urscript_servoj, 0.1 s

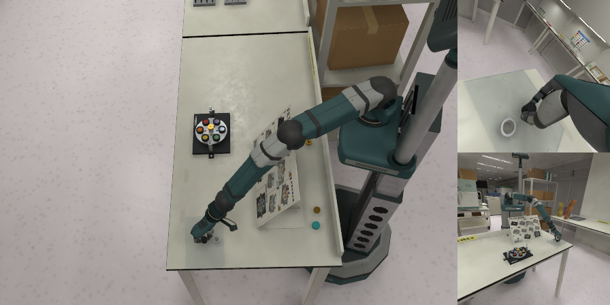R joints -45 85 54 3 2, 560 516 923, 0 3 -100, 73 68 2, 9, tips 19 30 124, 16 62 125, 7 45 62. Torso joints 899. Base. Camera 191 1030 2565, 21 -48 -85, -95 -31 -6
servoj([-0.7779, 1.4849, 0.9486, 0.0440, 0.0397])
rq_move(231)
set_thumb([0.019, 0.030, 0.124])
set_index([0.016, 0.062, 0.125])
set_middle([0.007, 0.045, 0.062])
set_torso([0.899])
set_base([0.000, 0.000, 0.0000])

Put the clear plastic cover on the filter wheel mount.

servoj([-0.7901, 1.4839, 0.9493, 0.0349, -0.1724])
rq_move(255)
set_thumb([0.015, 0.047, 0.118])
set_index([0.018, 0.045, 0.118])
set_middle([0.007, 0.045, 0.063])
